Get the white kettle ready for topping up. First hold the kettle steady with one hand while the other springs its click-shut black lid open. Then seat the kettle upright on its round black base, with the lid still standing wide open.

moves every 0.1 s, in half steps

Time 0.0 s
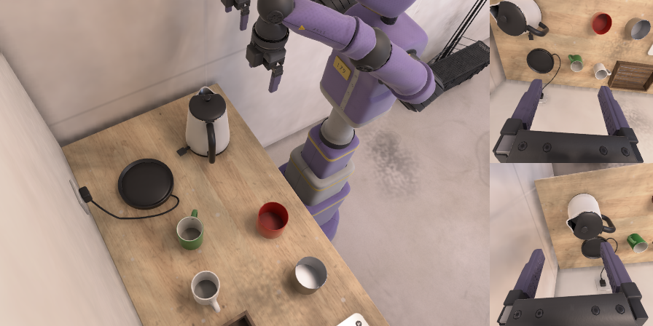C561 R506693471500600500551500414068e535662517 L519666396500600500551500414068e571642397

R504498499 L508502499
R504502499 L508504499
R504508499e492518497 L508512499e493520495
R504518501e488536496 L508520499e491534493
R504526499e488544496 L506530499e491542493
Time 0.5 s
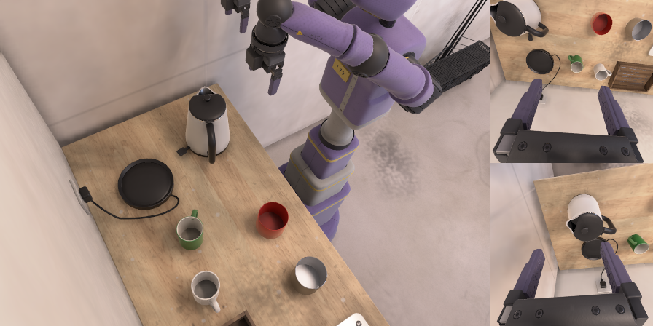C561 R506697471500600500551500414068e534666516 L519669396500600500551500414068e571645395

R504534499e490548497 L506538499e491546491
R504542499e490554497 L508546499e494548485
R504550501e490558497 L510552499e497550477
R504548501e492556497 L508550499e494552483
R504540499e493548495 L506542499e491552495
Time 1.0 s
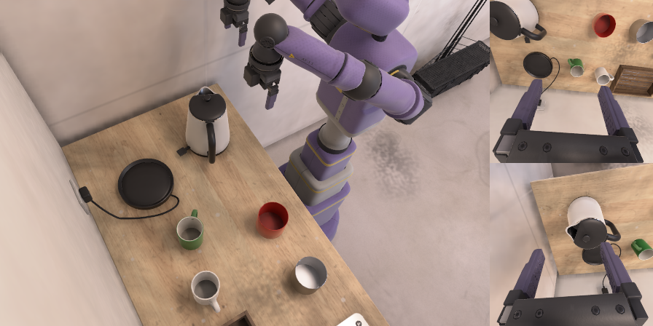C561 R506709471500600500551500414068e532681516 L519682396500600500551500414068e570657390

R504538499e493546495 L506540501e490550499
R504540499e493546495 L508542501e492548497
R504540499e493546495 L508542499e492548497
R504540499e493548495 L506544499e492548497
R504538501e493546495 L506542499e492546499
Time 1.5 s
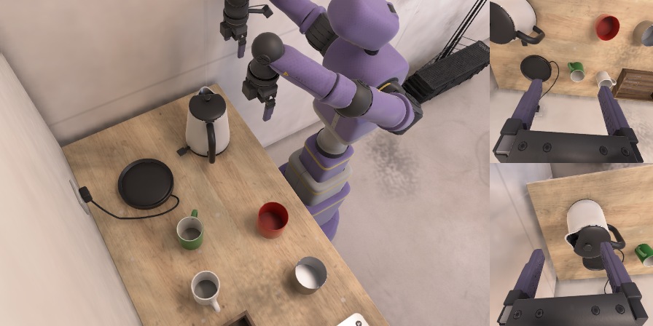C561 R506721470500600500551500414068e530694516 L519693396500600500551500414068e569669387

R502540500e493546495 L506542499e492546499
R502540498e493546495 L506540499e492546501
R504540499e493546495 L506542499e494546499
R504542499e493548495 L506544501e494546497
R504540501e493546495 L506540501e492544499
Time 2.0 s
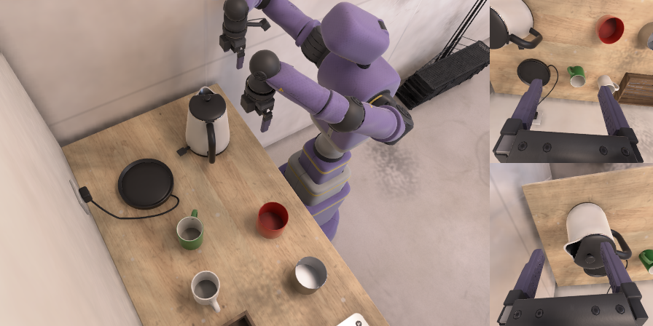C561 R506732470500600500551500414068e529707516 L519705396500600500551500414068e569681385

R504534501e495540495 L506536499e492542501
R504536499e495538495 L506538499e494542499
R504540499e494540497 L506542499e494544497
R504538499e494540497 L506540499e492544499
R504538499e494540497 L506540501e492546499
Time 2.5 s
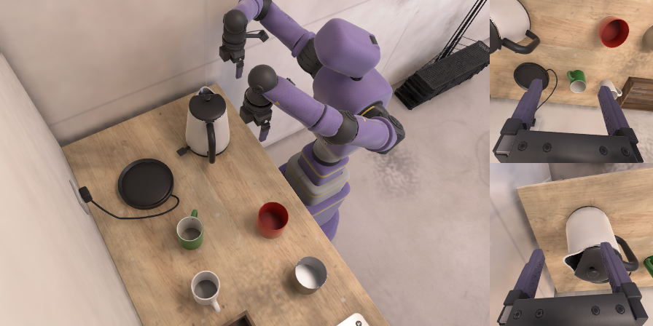C561 R506743470500600500551500414068e529719516 L519716396500600500551500414068e568692384

R504538501e494540497 L506542501e492544499
R504542501e496542497 L506544499e493546495
R504540499e494540497 L506540499e492544497
R504538499e494538497 L506538499e492544499
R504532501e495538495 L506534501e492542503
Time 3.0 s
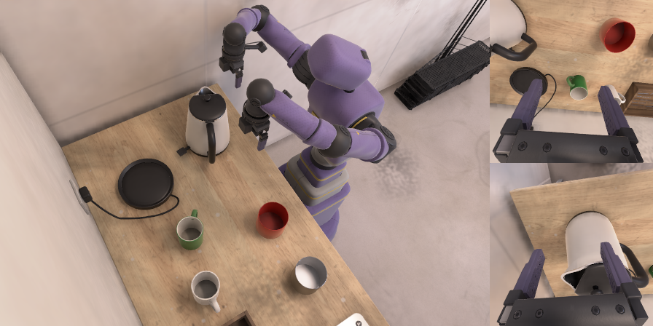C561 R506754470500600500551500414068e528730516 L519727396500600500551500414068e568703381

R502524500e493534495 L506526501e493536507
R504514501e495520495 L506516501e493524505
R504506499 Le495512503
hold
hold
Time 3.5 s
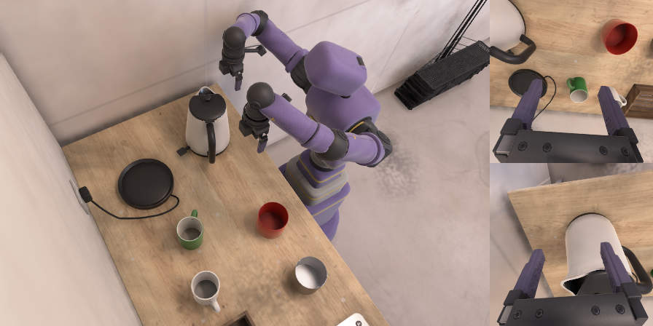C561 R506757471500600500551500414068e528735515 L519729396500600500551500414068e568708382

R499496494500496500480 L495506495498510512490
R492492487498492500500 L481508491497522524500e515498480
R488488482496490499500 L472510484493532533500e520498473
R487486480496488499500 L464508481488538541500
R485484480496488499500 L461504478482540542500
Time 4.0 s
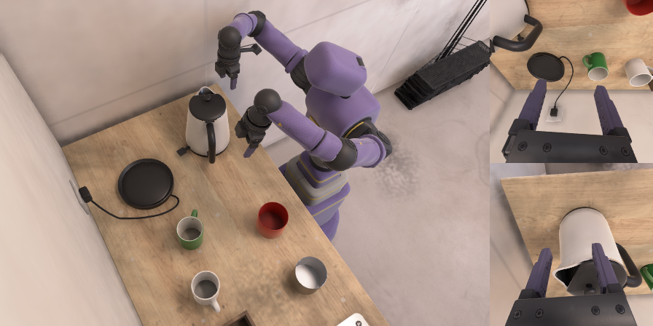C561 R503754467501600497558497419048e525733512 L511732393472596496526504404058e572708375

R485486480496488499500 L461500476478542539500
R486488482498488502500 L463496474474542539500
R488488484498488502500 L463494474470542538500
R490486484496488501500 L465492477466542536500
R490486484496490501500 L467490479463542533500
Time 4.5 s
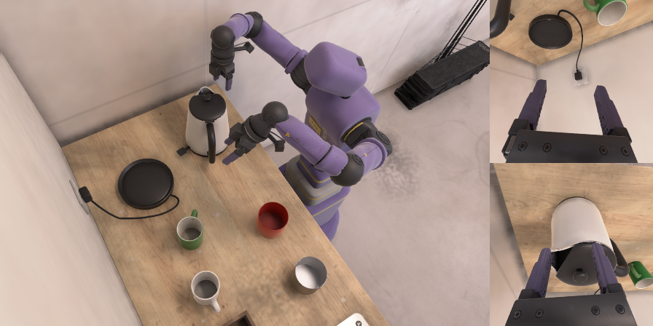C561 R498751462502600494567495426048e523730508 L500731386439578490489478403058e576711366

R490488484496490501500 L468488481459542532500
R492490487496490501500 L470488482457540530500
R492490487496490501500 L472490486455540530500
R492488489498490502500 L473490490454540528500
R492488489498490502500 L477490495452538527500
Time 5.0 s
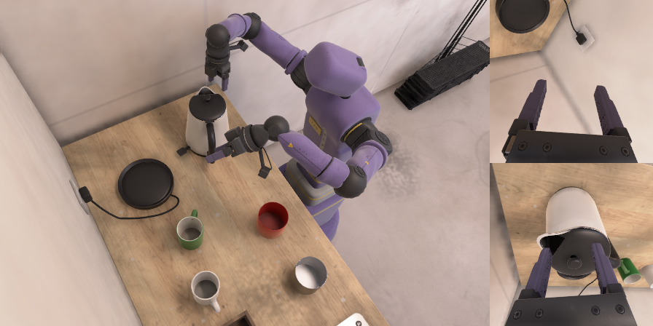C561 R495748458502600491574493433048e521728504 L491728383416554490467436431058e579716361

R494490489495490503500 L478490499450538527500
R496490489495492503500 L479492503450538527500
R496488489496492501500 L483494508450536527500e501514490
R493490491498490502500 L486500510450536525500
R495490491497490504500 L488502514448536525500
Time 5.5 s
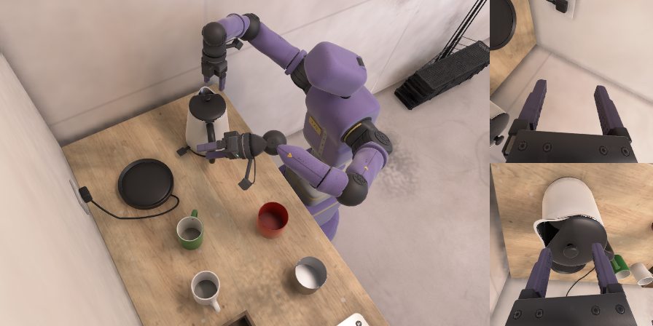C561 R492746456501599488580492440048e520727502 L485727385404529502471406483058e580720357

R495490491495492503500 L489504519448536527500
R495490493495492503500 L493508521450536527500
R497490493497492504500 L496512526450536527500
R499490494497492504500 L498516528450536527500
R499492494495492505500 L502520531452536527500
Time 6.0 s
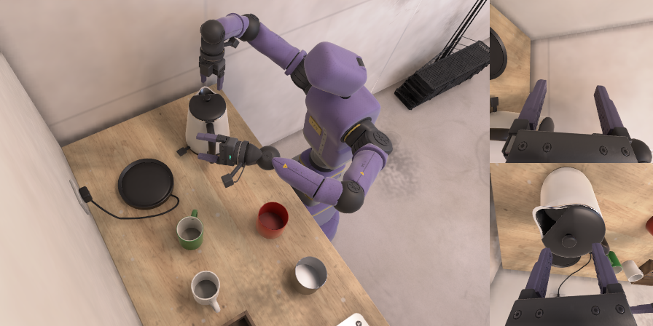C561 R490743454499599484585492447048e519726500 L483730392404511526499407537058e579726355

R497492493495492505500 L504524531453536530500
R499490496497492504500 L508528531453536532500
R499490496497492504500 L511532532455538532500
R499492496497492506500 L513536532459538532500
R501492496497492506500e501492496 L517540533461538533500
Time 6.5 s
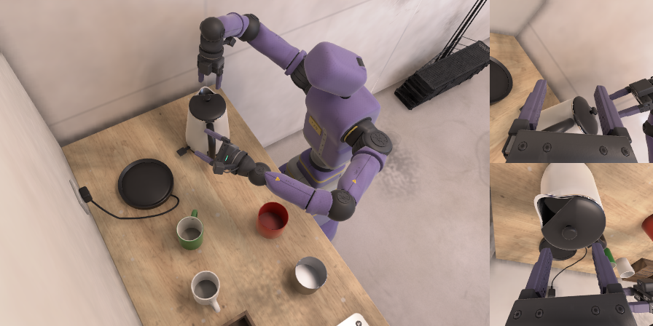C561 R489741453496598481589495454048e519725500 L484739401417502556542436565058e577736353

R501492496497492506500 L522544531461540533500
R500492498497492506500 L524546530465540533500
R500492500497492506500 L526550528468540536500
R500492498495492505500 L529552524470542536500
R502490498495492505500 L533552521476544537500
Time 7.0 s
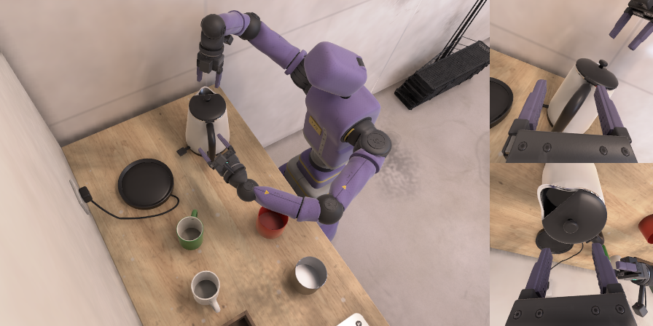C561 R488739452493597478592497461048e520725500 L490752408441501581578474557058e573748356

R502492500497492506500 L536550515481542536500
R504494501499494504500 L531542511486534528500
R504496499499496504500 L523530507491526521500
R504496499 L516514504494514511500
hold
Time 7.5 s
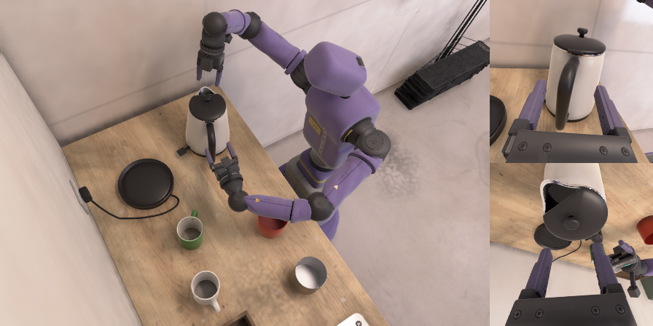C561 R488738453491597476594500465048e520725501 L496762410465500594594500535058e569756361

hold
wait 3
R506498499 L506496501
L508496501
hold
hold
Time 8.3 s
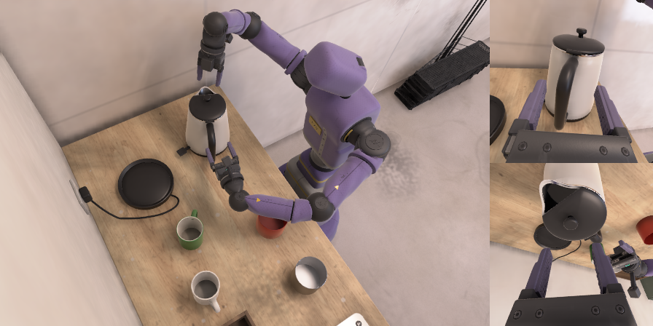C561 R488738452491597476594500465048e520725501 L496762410465500594594500535058e569755360

hold
L495502521500500500494
L485506544
L482508556502500502500
L481508558
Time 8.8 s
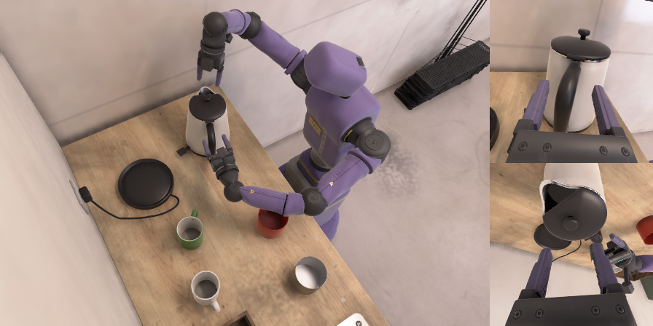C561 R488738453491597476594500465048e520725501 L493763419466500594594500534052e565757365

L484504552
L488500541
L494498529
L497498520
L501498510
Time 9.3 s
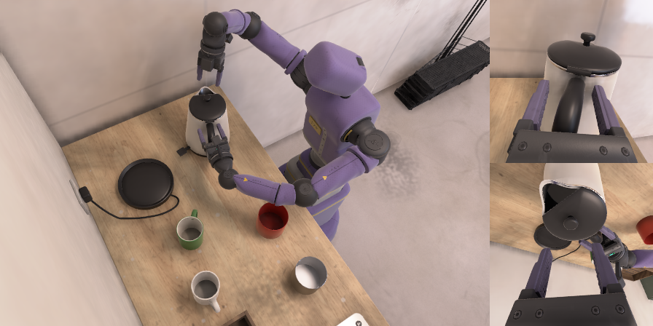C561 R488738453491597476594500465048e520724501 L489764429466499594594500534052e560758372

hold
hold
L506498501500500500460
L506498501500500500460
L506496501500500500460
L506496501500500500460
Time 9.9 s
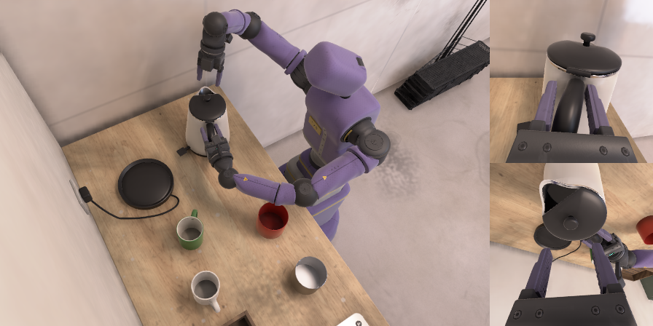C561 R488738452491597476594500465048e520725501 L489764430466500594594500534033e560758372

L504498501500500500466
hold
hold
hold
L507498493
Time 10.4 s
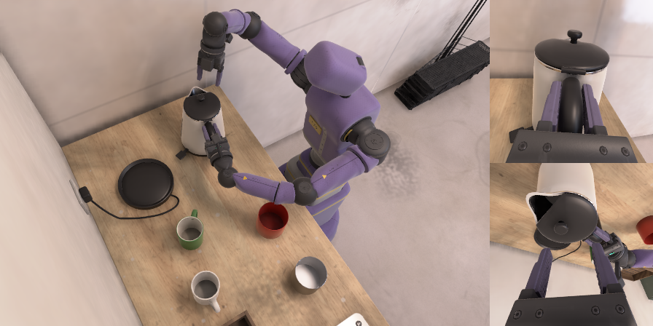C561 R488738453491597476594500465048e520724501 L489764430467500594594500533024e560758373

L511496496500500500500
L516496498
L524496500
L528496502500498500500
L529498506500496500500
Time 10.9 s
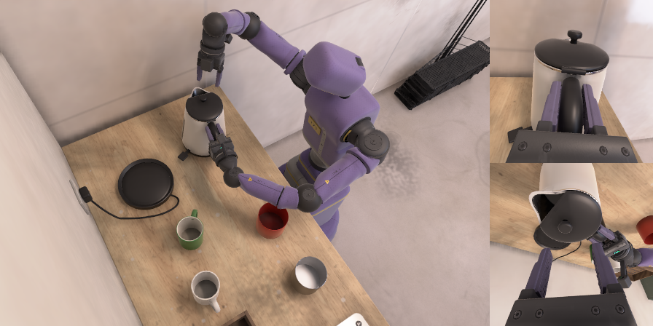C561 R488738452491597476594500465048e520724501 L491764430463499593593501537024e563759368

L527498508498494498500
L521498507500494498500
L516498504500498500500
hold
hold
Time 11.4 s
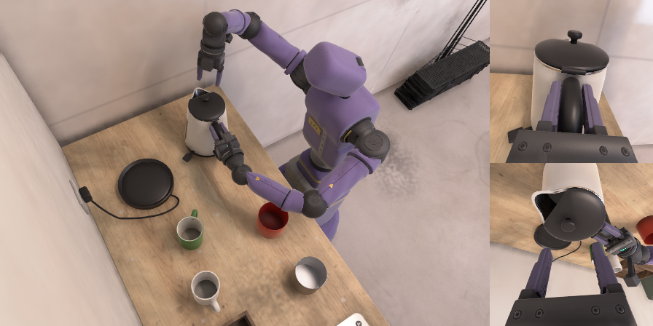C561 R488738453491597476594500465048e520725501 L494764431457500590590500543024e566759364

R501518496500500500493
R497540492500498500500
R494552489
R494552489498498500500
R497546490
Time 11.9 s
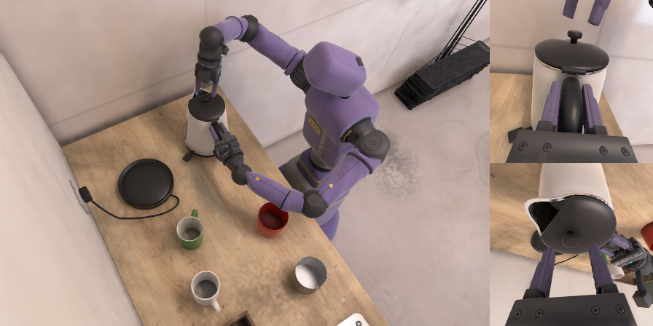C561 R486750450492596475594499466041e519729503 L494764431457500590590500543024e566759364

R501536490
R503526492
R503516494
R503508496
hold
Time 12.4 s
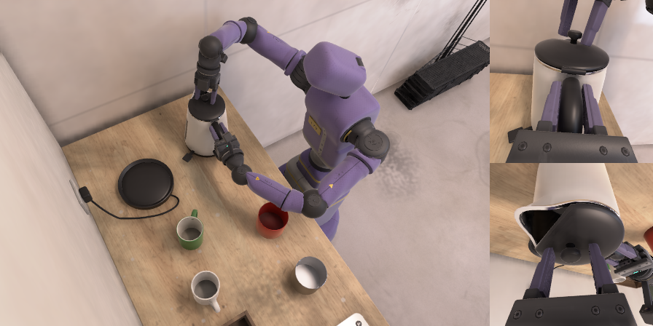C561 R485755449491596475594500466041e519732503 L494764431457500590590500543024e566759364

R504498501
hold
hold
hold
R504498499500500500460
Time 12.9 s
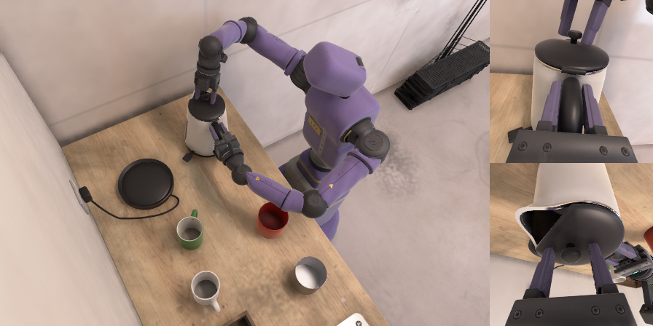C561 R485755449491596475594500466041e519732504 L494764431457500590590500543024e566759364

hold
hold
hold
hold
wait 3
R505492497503500508500
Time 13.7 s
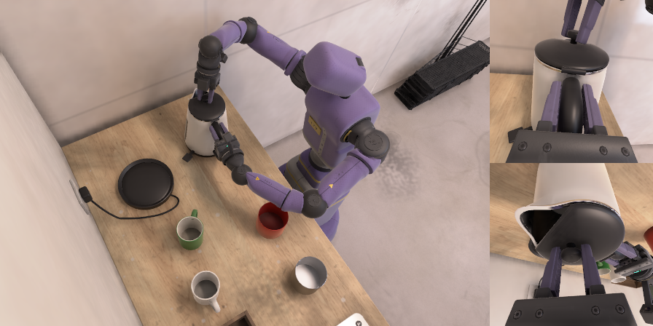C561 R485755449491596475594500466023e519732503 L494764431457500590590500543024e566759364

R507484495504498517500
R507476491504496525500
R508470487508494531500
R511470481509492532500
R511472479508490531500e500480488
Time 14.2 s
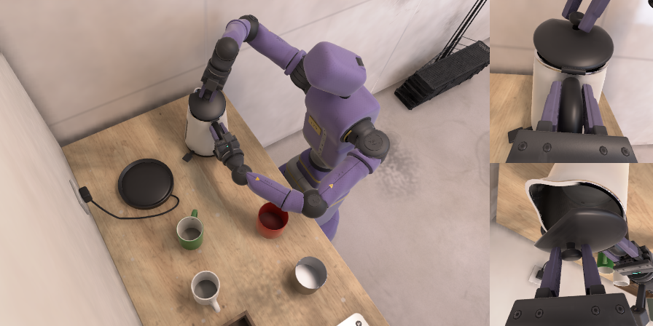C561 R486749446466592481592528472023e519729503 L494764431457500590590500543024e566759364

R511474477508486531500
R514476476508484529500
R516478472510482528500
R516482472510482526500
R517486470511478524500
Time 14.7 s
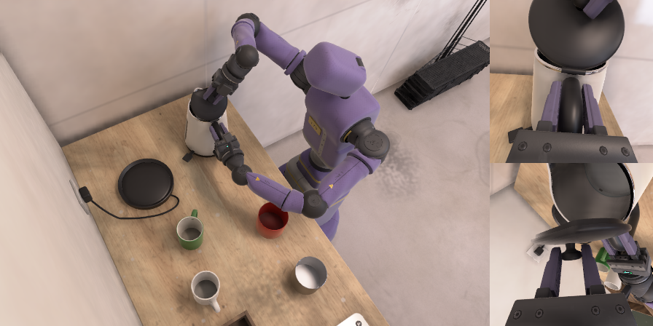C561 R489743440446582483584552487024e519725500 L494764431457500590590500543024e566759364

R517488468513476524500
R517492468515476522500
R517496468514476518500
R516500472512476514500
R514502476513480510500
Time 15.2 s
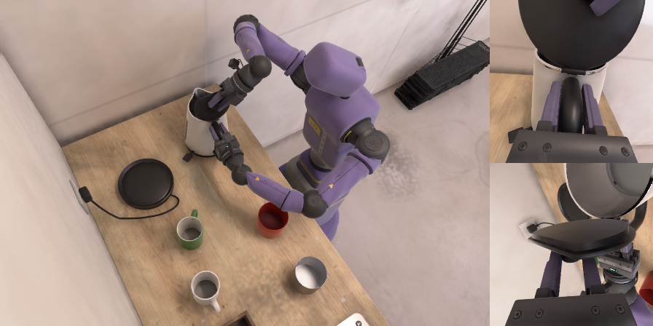C561 R492741431435573479572568513023e518722495 L494764431457500590590500543024e566759364

R511502481511484508500
R508502487507488505500
R507502495
hold
L507496505
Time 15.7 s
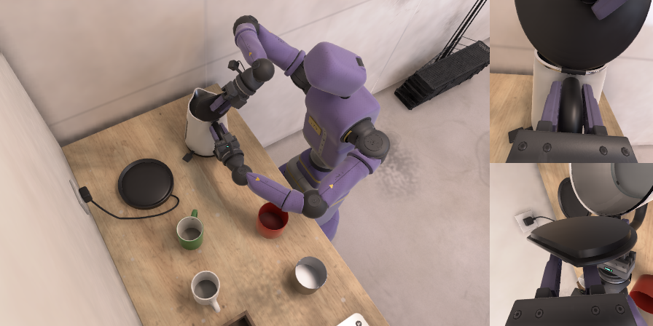C561 R494741429433571478567570522023e518721493 L494764430457500590590500543024e566760364

hold
R505502497500498498518
hold
hold
hold
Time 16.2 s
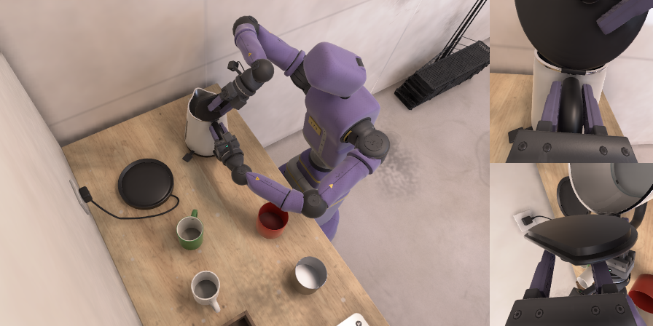C561 R494742428434572478568570523041e518721493 L494764431457500590590500543024e566759364

hold
hold
R506494501
R515482506
R527470510
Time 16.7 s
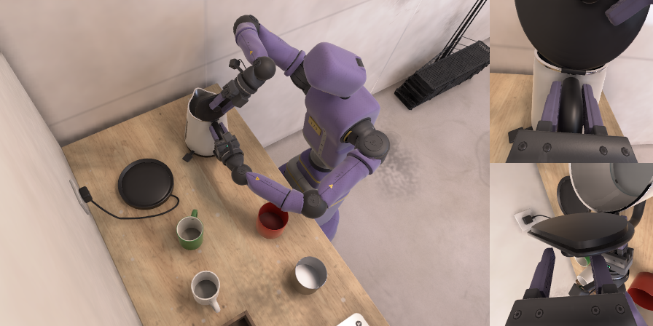C561 R495739429434572478568570523041e518721493 L494764431457500590590500543024e566759364

R538478506503504496500
R547496495508510489500e502472470
R555524486511514481500
R559546480514518476500e498476445
R559562486514520474500e499482449
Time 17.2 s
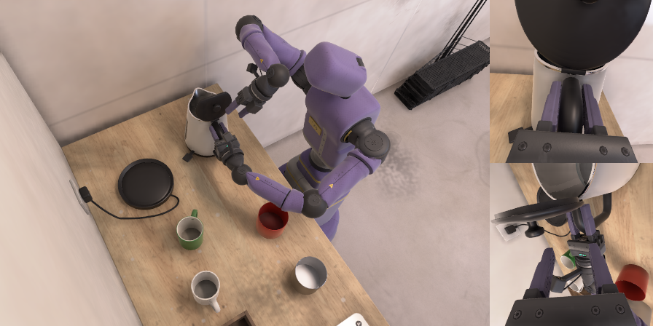C561 R509745427443582492580557520041e519714485 L494764431457500590590500543024e566759364

R557570498512518475500e496496459
R547578509509516481500
R534584513506512487500
R518586513501508492500
R504586511496506497500
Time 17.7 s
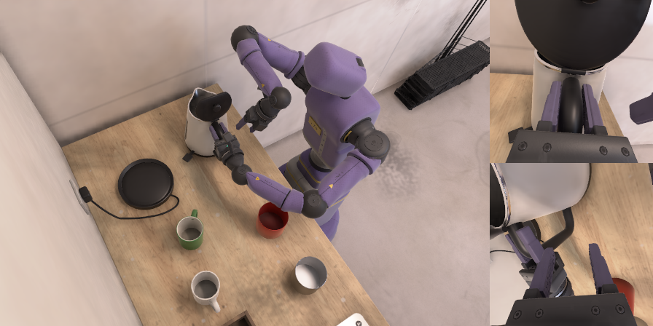C561 R517767429454589502588546512041e516717478 L494764431457500590590500543024e566759364

R493586509496502501500
R483582504493500503500
R476574498493498507500
R474564496493496509500
R479552495493498507500
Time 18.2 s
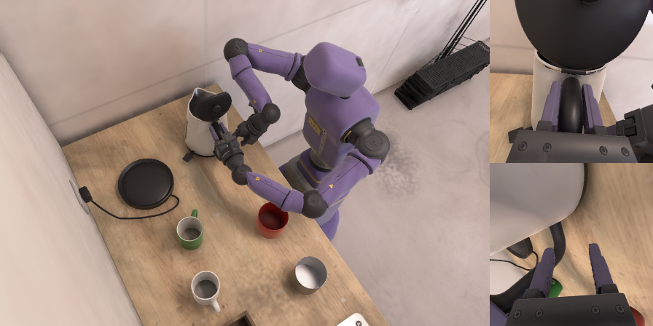C561 R510788429449586496586551510041e511730479 L494764431457500590590500543024e566759364

R482538495493498505500
R490520497
hold
R502498500500500502500
hold
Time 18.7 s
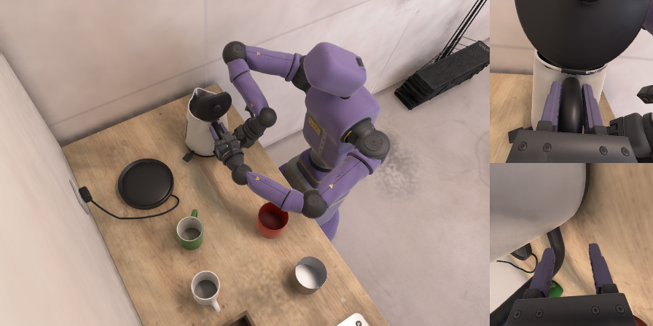C561 R508792429448585494585553509041e510734479 L494764431457500590590500543024e566759364

hold
R504498499500500500460
hold
hold
hold
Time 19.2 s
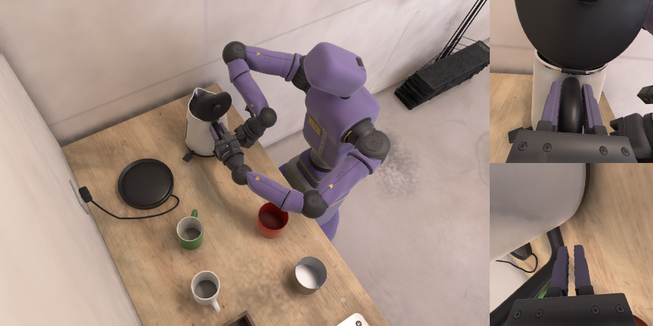C561 R508792429448585494585553509000e510734479 L494764431457500590590500543024e566759364

hold
hold
R500502500
R492512503
R485524504
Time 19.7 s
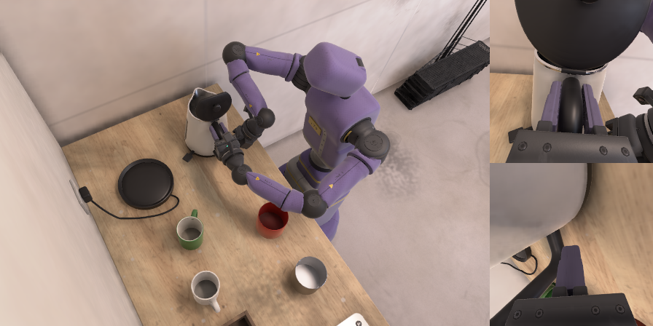C561 R507795429448585494585552509000e510735480 L494764431457500590590500543024e566759364

R481530505502502502500
R483528506
R487520504
R492514503
R498502500 L508490503
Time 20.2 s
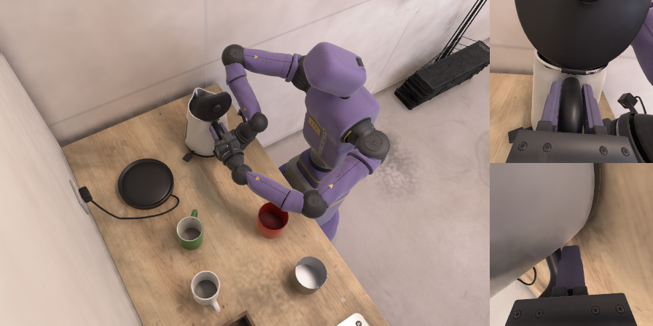C561 R502801430447585495584553509000e510739481 L494764431457500590590500543024e566759364

R500488500 L506484503
R500478498500498500500 L504476499502500500500
R499474494500494500500 L501468492502496500500
R492470487500488500500 L494462483504490503500
R484468484500484500500 L487460476504484503500
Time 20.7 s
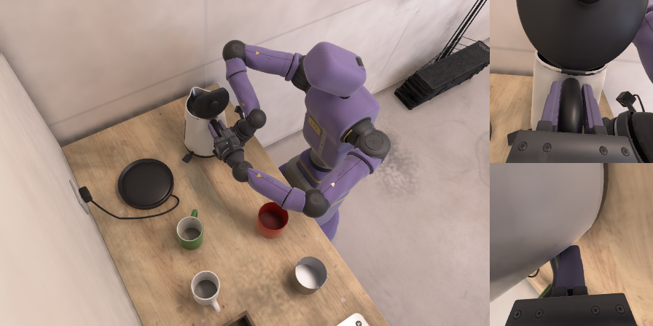C561 R501796429448585492584553513000e510737483 L493759430454502589589500546024e566755363

R479470481500482502500 L482462471504480503500
R477474480500480502500 L480462471504480503500
R475480480500478502500 L480468469504478503500
R475484480502478502500 L480474469504478503500
R478490483502480500500 L482480471504482503500
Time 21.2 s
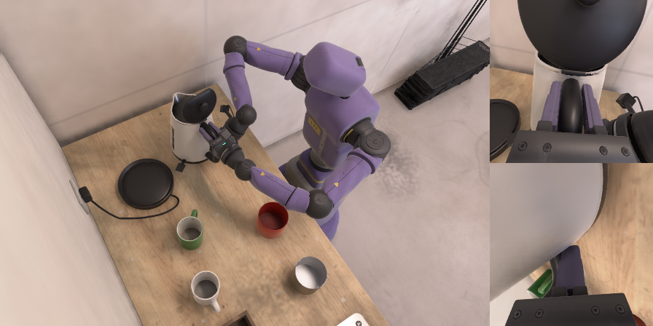C561 R493790422451585481579553531000e511734485 L485753422435501576576500565024e568751361

R482494485500482500500 L485484476502484502500
R485496490500486502500 L491488480502488502500
R489496494502492502500 L496488487501492504500
L501490492502496502500
hold
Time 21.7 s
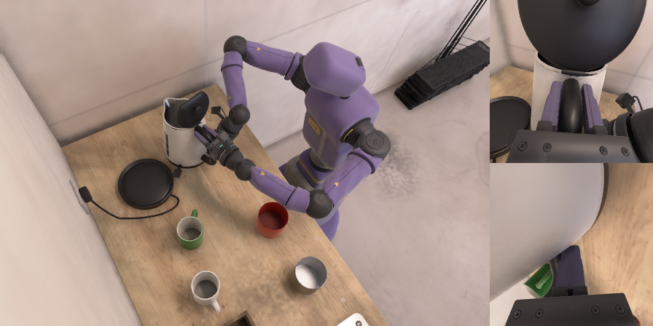C561 R490789420453585476576553538000e511734485 L482752419429501570570500571024e568750361

hold
hold
R496498497500496502500 L501490492502496502500
R489498494500492502500 L494490485502490502500
R481498489502486502500e499496494 L489490478501486504500
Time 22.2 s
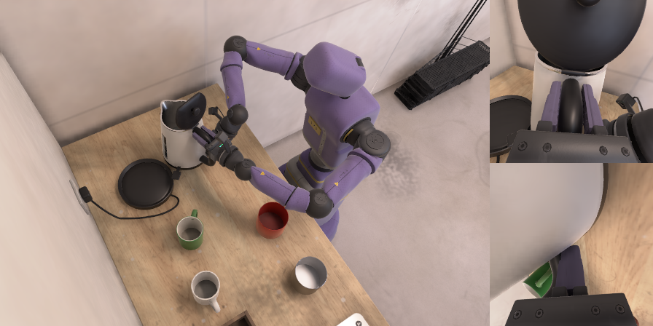C561 R488789419454585474574553542000e511734485 L480752417425501566566500575024e567750361

R476498486502482502500 L484490473503482505500
R468496481502478502500 L478488469503478505500
R462496480504474503500 L475490466501476504500
R460498480503472505500 L473492466501474504500
R460500480501472504500 L471494465502472502500
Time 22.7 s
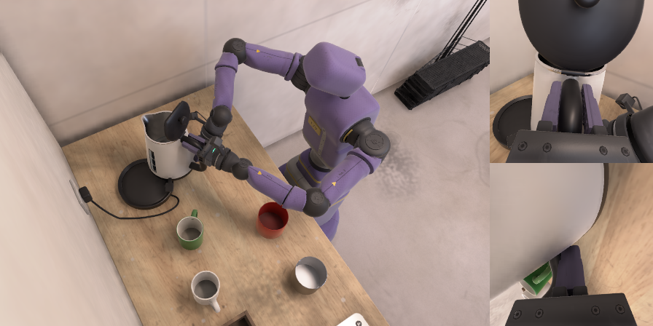C561 R478789413460585465560553559000e511735483 L471752409411498546546500589024e566752363

R459500478501472504500 L471494465502472502500
R457498479501472504500 L473492466501474504500
R455498479501474504500 L470492469501474504500e481522532
R454498481501474504500 L468492471500474502500e478518537
R456498481499476504500 L470494473500476502500e476508539
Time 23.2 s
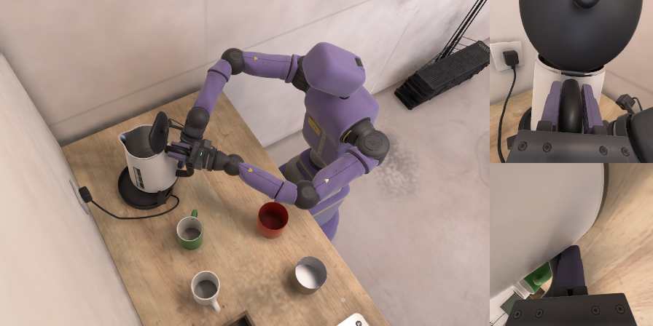C561 R465790406470585456542553574000e509738476 L460752401402496520521500598024e561756370

R462498484499478504500 L475494476500478500500e476500539
R471504488499482504500 L483500481500482500500e481502536
R479512493499488504500 L492508487500488500500e485508532
R490518497500494502500 L501514492e493512521
R500518502 L507516497e496512516
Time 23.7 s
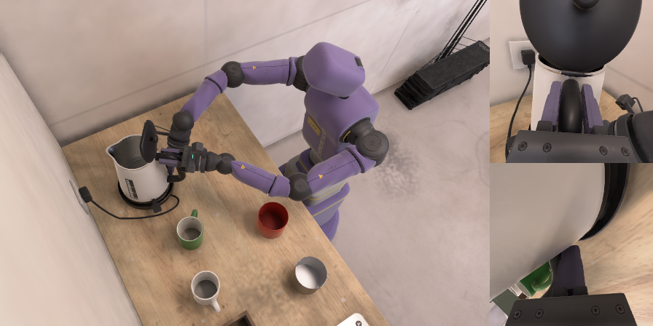C561 R458794403476584452531554578000e509744468 L455756397400495508508500600024e557759378

R504518503 L510514499e498510512
R504512503 L512510500e499510510
R503510505 L512506502e497506510
R503510505 L508506501e495500509
Le495496507
